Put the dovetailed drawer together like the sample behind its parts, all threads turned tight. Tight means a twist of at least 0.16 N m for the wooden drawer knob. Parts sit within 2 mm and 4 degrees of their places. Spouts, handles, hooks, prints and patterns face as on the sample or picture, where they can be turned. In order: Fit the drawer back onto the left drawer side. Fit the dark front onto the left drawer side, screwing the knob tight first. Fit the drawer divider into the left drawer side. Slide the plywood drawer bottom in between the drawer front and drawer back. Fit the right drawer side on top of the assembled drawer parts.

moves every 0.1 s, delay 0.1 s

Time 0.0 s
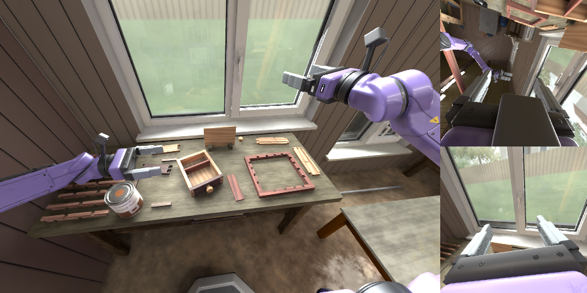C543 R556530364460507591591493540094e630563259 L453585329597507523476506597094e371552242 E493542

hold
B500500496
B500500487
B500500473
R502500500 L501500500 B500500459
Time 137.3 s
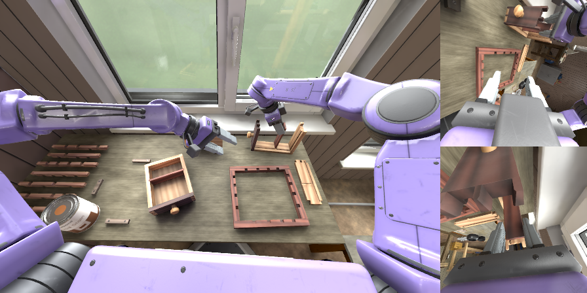C553 R565611361556582496510498599039e576537296 L507594323576564506564423505056e394534284 E503553

R500504499
hold
R501504499
hold
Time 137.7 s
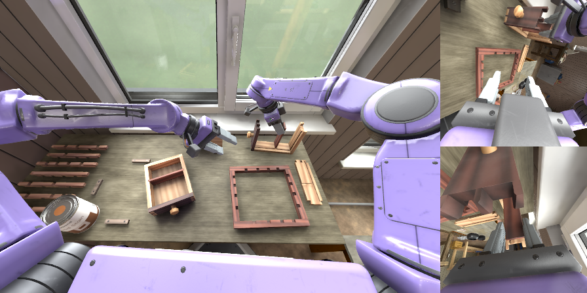C553 R565611360557582495510499599039e575537296 L507594323576564506564424505056e394534283 E503553

hold
R501505499
R501506499
R502509499499500502500
R502512499499500503500
R503515499499500504500
R503517499499500504500
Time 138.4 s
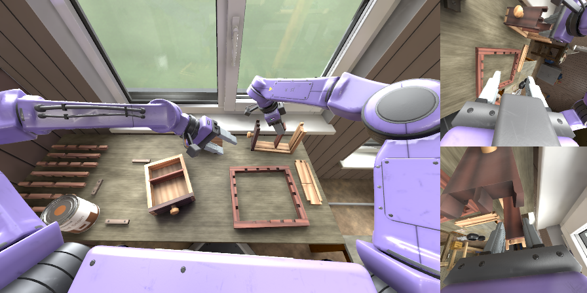C553 R565611360557582495510498599039e575537296 L507594323576564506564423505056e394534283 E503553

R503519499499500505500
hold
hold
R502517500498500503500
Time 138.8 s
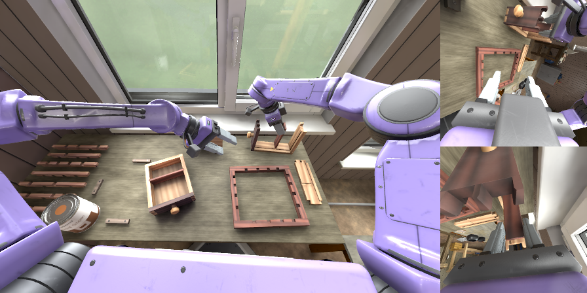C553 R566611361556583496510498599039e576537297 L507594323576564506564423505056e394534284 E503553

R501514500498500502500
R500510500498500501500
R500508500498500501500
R500505500498500500500
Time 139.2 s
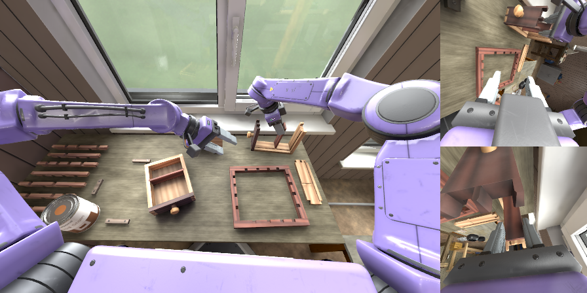C553 R565611361556583496510498599039e576537296 L507594323576564506564423505056e394534284 E503553

R501503499
R501502499499500500500
R501502499
hold
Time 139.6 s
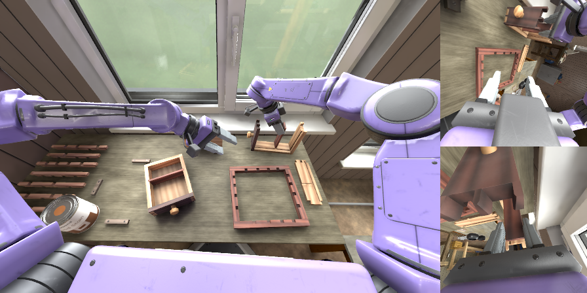C553 R565611360557582495510499599039e575537296 L507594323576564506564424505056e394534283 E503553

hold
R501503499
R501505499499500501500
R502507499499500502500
R502510499499500503500
R502513499499500504500
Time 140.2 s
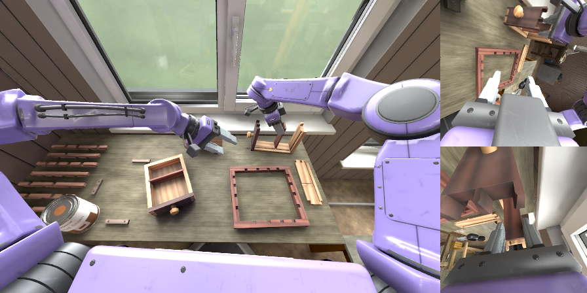C553 R565611360556582496510499599039e575537296 L507594323576564506564423505056e394534283 E503553

R502516499
R502517500499500504500
R502518500
R502517500
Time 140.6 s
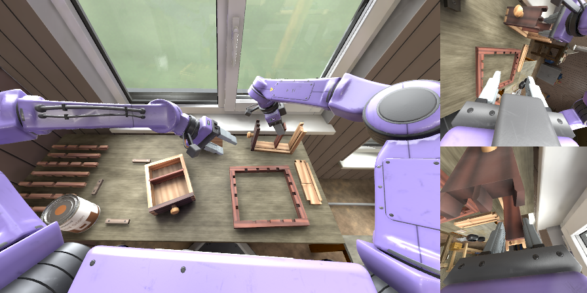C553 R566612361556583496510498599039e576537297 L507594323576564506564423505056e394534284 E503553

R502516500
R501513500498500502500
R501510500
R500507500498500500500
R500505500
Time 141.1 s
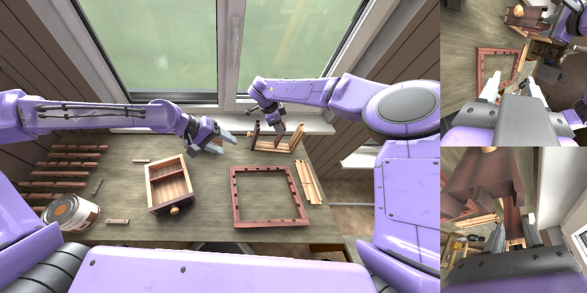C553 R565611361556583495510499599039e576537296 L507594323576564506564423505056e394534284 E503553

R500503500499500500500
R501502499499500500500
R501502499
hold
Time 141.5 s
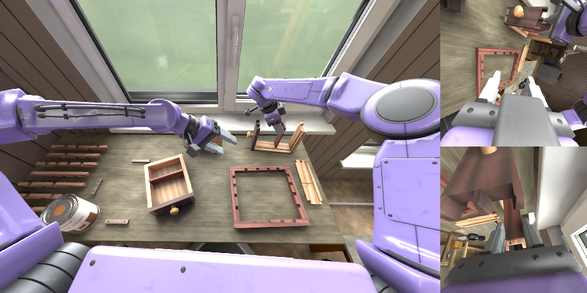C553 R565611360557582495510499599039e575537296 L507594323576564506564424505056e393534283 E503553

hold
R501503500
R501505500499500501500
R501507500499500502500
R502511499500500503500
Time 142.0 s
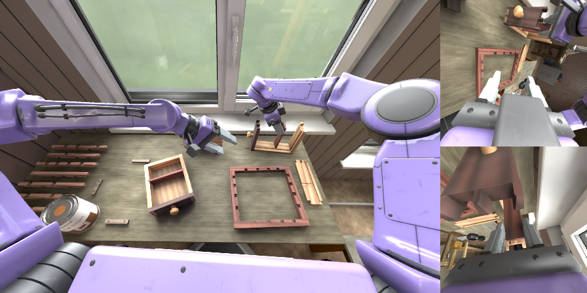C553 R565611360557582495510499599039e575537296 L507594323576564506564423505056e394534283 E503553

R502514500
R502517500500500504500
R502518500
R502519500
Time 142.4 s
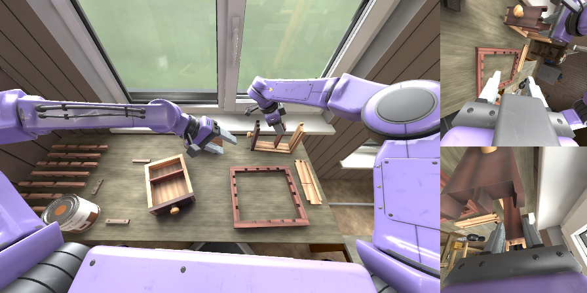C553 R565612361556583496510498599039e576537297 L507594323576564506564423505056e394534284 E503553

hold
R502517500
R502513500
R501510500498500502500
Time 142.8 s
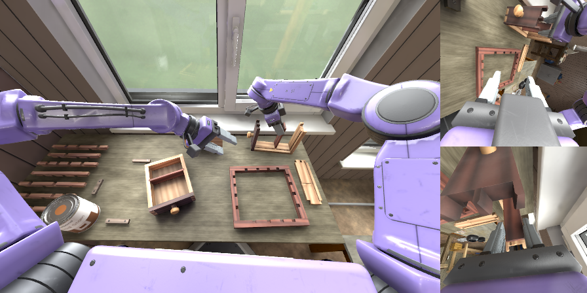C553 R565612361556583496510498599039e576537297 L507594323576564506564423505056e394534284 E503553

R501506500
R500503500499500500500
R500502500
R500500500
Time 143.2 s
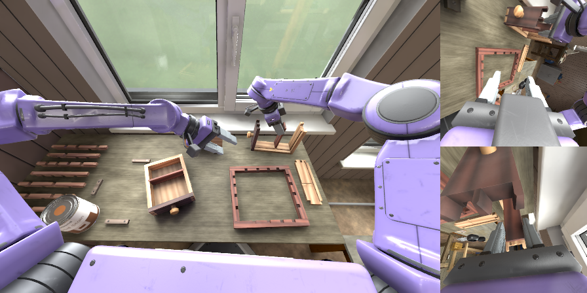C553 R565612360556583496510498599039e575537296 L507594323576564506564424505056e394534283 E503553

hold
hold
hold
R501501500499500500500
hold
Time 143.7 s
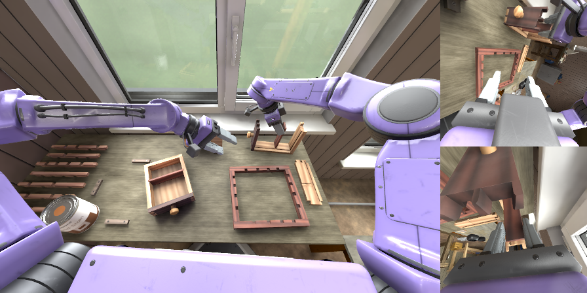C553 R565612360556583495510499599039e575537295 L507594323576564506564424505056e393534283 E503553

R502501499
R503501499
hold
R501501500
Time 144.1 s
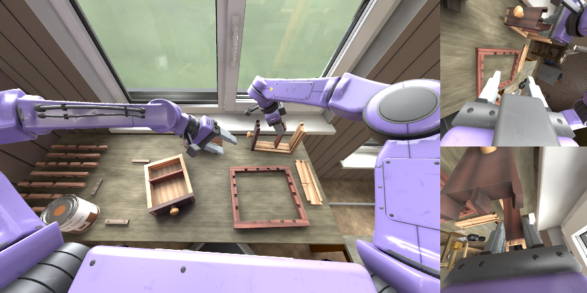C553 R565612360556583495510499599039e576537295 L507594323576564506564424505056e393534283 E503553

hold
R498500500
R497500500
R496500500
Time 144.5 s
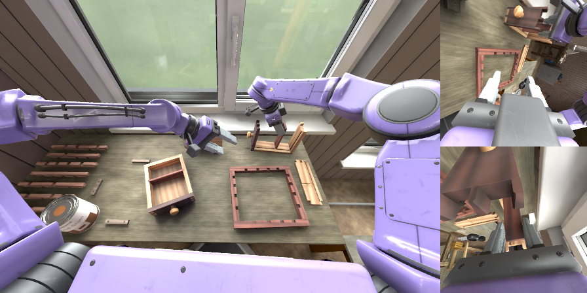C553 R565612360556583495510499599039e576537295 L507594323576564506564424505056e393534283 E503553

R496500500
hold
R498501500
hold
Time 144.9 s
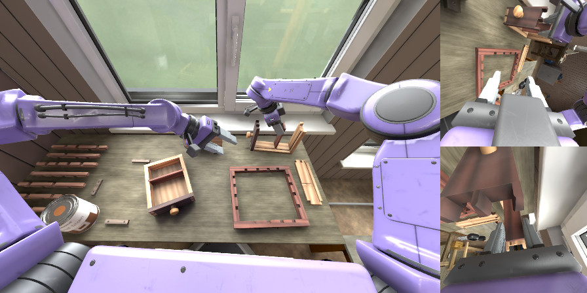C553 R564612360556582495510499599039e575537296 L507594323576564506564424505056e393534283 E503553

R500501500
R501501500
R502501500
R502502500
R502502500500500501500
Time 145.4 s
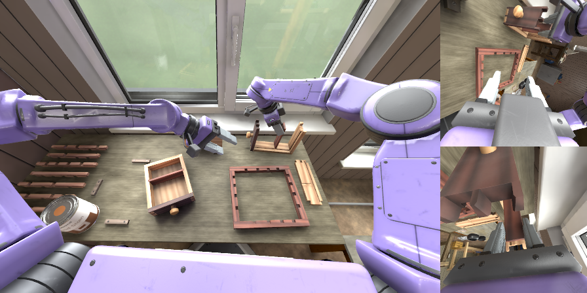C553 R565612360556582495510499599039e575537296 L507594323576564506564424505056e393534283 E503553

R501503500500500501500
R500504500500500502500
R500506500
hold
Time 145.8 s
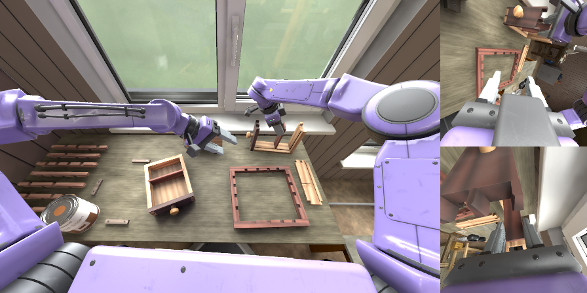C553 R565613360555583495511499599039e576537296 L507594323576564506564424505056e393534283 E503553

hold
hold
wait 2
R500504500500499501500
R499503500500499500500
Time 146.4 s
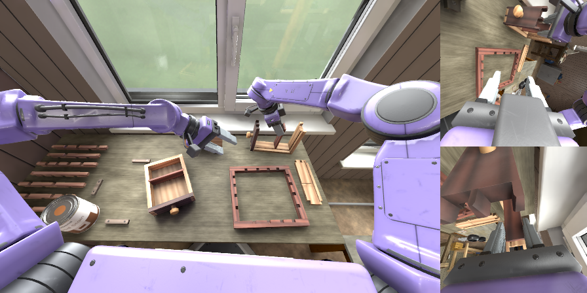C553 R565613360556583495511499599039e576538296 L507594323576564506564423505056e394534283 E503553

hold
R498502501500499499500
hold
R499501501
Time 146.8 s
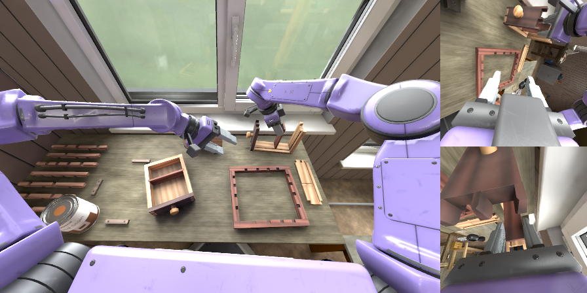C553 R565613360557582496510499599039e575537296 L507594323576564506564424505056e393534283 E503553

hold
hold
R500501500500500501513
hold
hold
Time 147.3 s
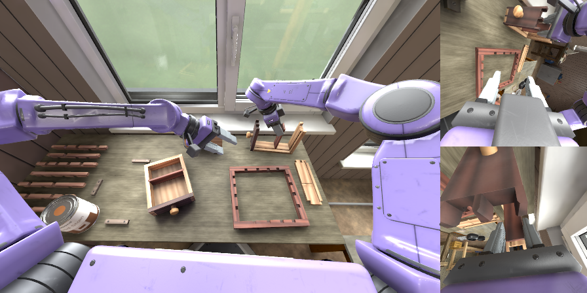C553 R564613360557582495510499600044e574537296 L507594323576564506564424505056e393534283 E503553

hold
R498498500
R496494500
R491488501
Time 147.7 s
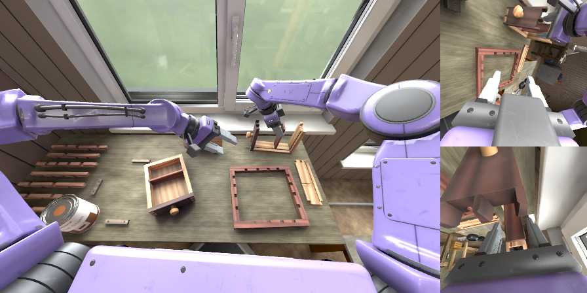C553 R564613360557582495510499600052e575537296 L507594323576564506564424505056e393534283 E503553

R486480501500500501500
R479475501500500503470
R473472501500499507500
R467474500501499512500
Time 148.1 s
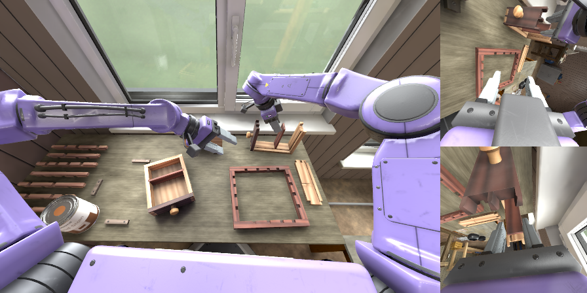C553 R559607360555583496510499600023e572535295 L507594323576564506564424505056e393534283 E503553

R462478500501499517500
R455483499501499521500
R450487499501498524500
R444490498501498525500
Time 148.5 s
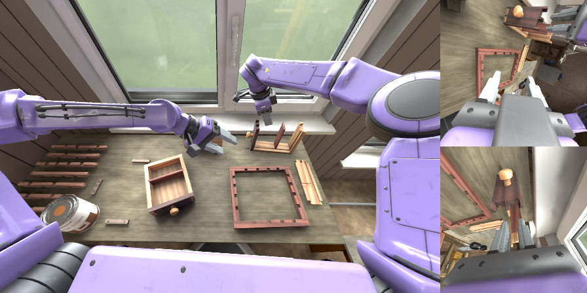C553 R547600360539592497509500600022e572533294 L507594323576564506564424505056e393534283 E503553

R439491497501498525500
R435493497501499525500
R432494497501499525500
R431496497501499526500e497513508
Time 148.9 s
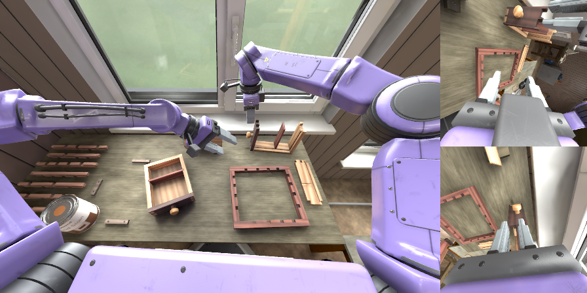C553 R527597359512599499506501600022e574535295 L507594323576564506564424505056e393534283 E503553

R431498497501498526500
R432499497501498526500
R433499497501498526500
R437500497501498526500
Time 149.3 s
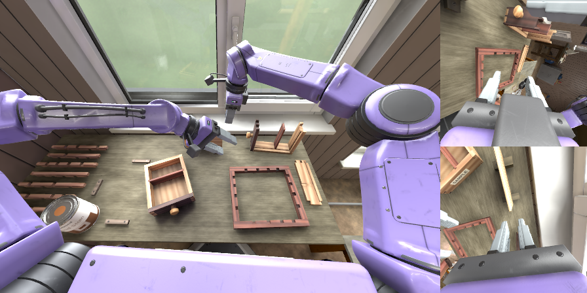C553 R505596358484599499504501600022e572540298 L507594323576564506564424505056e393534283 E503553

R441501497501499526500
R448502498501499525500
R455503498501499523500
R466503499501499520500
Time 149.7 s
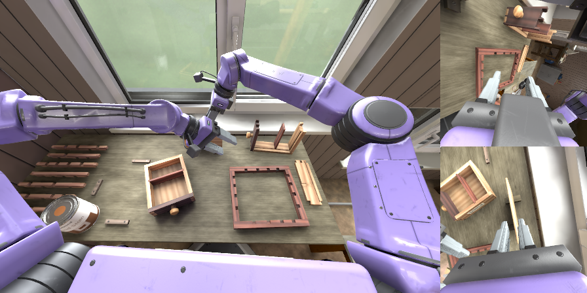C553 R486596357458591500502501600022e572548301 L507594323576564506564424505056e393534283 E503553

R476503499501499515500
R486502499501500510500
R493501500
R497500500
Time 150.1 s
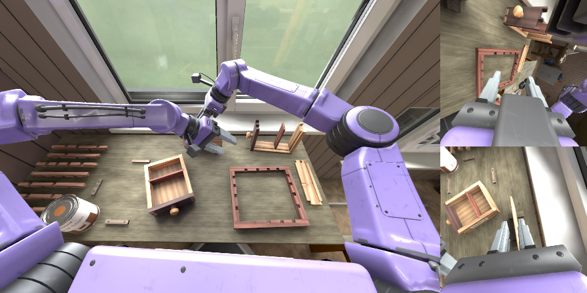C553 R478597357444583500501501600022e573554302 L507594323576564506564424505056e393534283 E503553

hold
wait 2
R499505500
R497510500
R495518500
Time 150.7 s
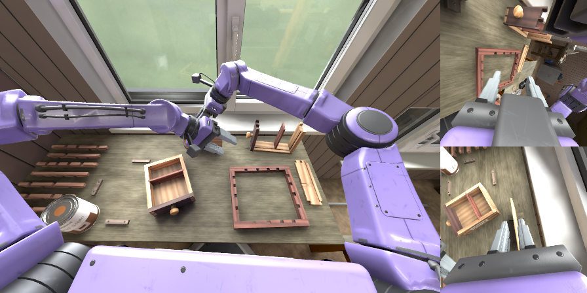C553 R478597357443582500501501600022e573555302 L507594323576564506564424505056e393534283 E503553

R493524500
R494526500
R494525500
R496518500
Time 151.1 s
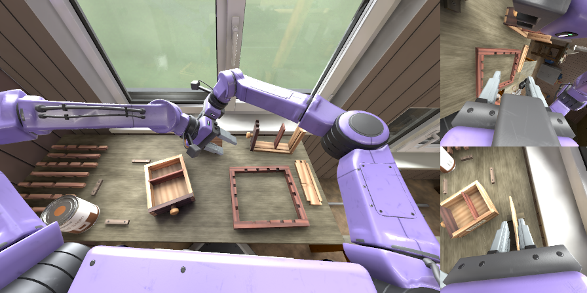C553 R476604357443582500501501600022e572558303 L507594323576564506564424505056e393534283 E503553

R497513500
R499506500
hold
hold
